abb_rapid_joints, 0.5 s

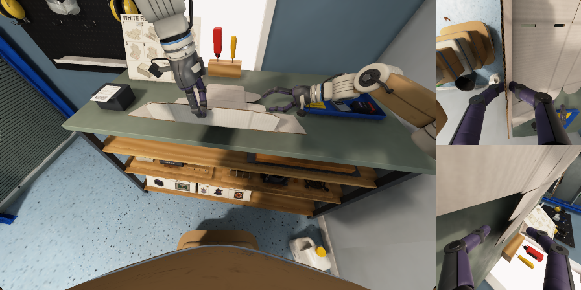R joints 80 39 -72 56 -50 29 32, 613 -214 71, 41 76 -51, -4 57 82, 64, tips 0 -41 146, 0 40 147. L joints 130 2 -106 76 -71 41 -19, 423 38 177, 2 -21 -98, 99 -14 5, 0, tips 0 7 144, 0 -6 146. Torso joints 421. Base. Head 0 52. Camera 105 -2 433, 62 0 -79, 0 -100 0
T_ROB_R: MoveAbsJ [80.4,38.5,-72.2,55.5,-49.5,28.7,32.4], vmax, fine, tool0;
T_ROB_R: g_MoveTo 64.1;
T_ROB_R: Set_thumb [0.0,-40.7,146.4];
T_ROB_R: Set_index [0.0,40.0,146.6];
T_ROB_L: MoveAbsJ [129.6,2.5,-106.4,75.9,-70.6,41.1,-18.7], vmax, fine, tool0;
T_ROB_L: g_MoveTo 0.0;
T_ROB_L: Set_thumb [0.0,7.0,144.4];
T_ROB_L: Set_index [0.0,-5.8,145.7];
Set_torso [420.8];
Set_base [0.0,0.0,0.0];
Set_head [0.0,51.6];

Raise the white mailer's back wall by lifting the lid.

T_ROB_R: MoveAbsJ [80.4,27.0,-74.8,44.9,-45.5,27.8,32.1], vmax, fine, tool0;
T_ROB_R: g_MoveTo 63.8;
T_ROB_R: Set_thumb [0.0,-40.4,146.5];
T_ROB_R: Set_index [0.0,40.1,146.4];
T_ROB_L: Set_thumb [0.0,-16.5,129.8];
T_ROB_L: Set_index [0.0,30.1,119.8];
